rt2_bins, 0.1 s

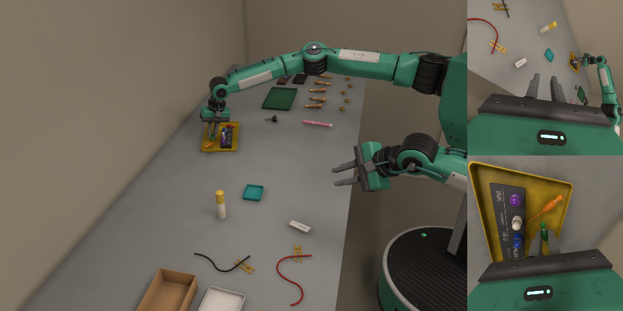R 659 -775 24, 18 -15 -97, 93 -29 22, 13. L 675 -87 218, 26 -76 -60, -35 -65 67, 24. Camera 1309 458 832, -43 -71 -55, -83 55 -7

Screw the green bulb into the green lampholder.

0 128 128 128 128 128 128 255 128 128 128 128 128 128 200
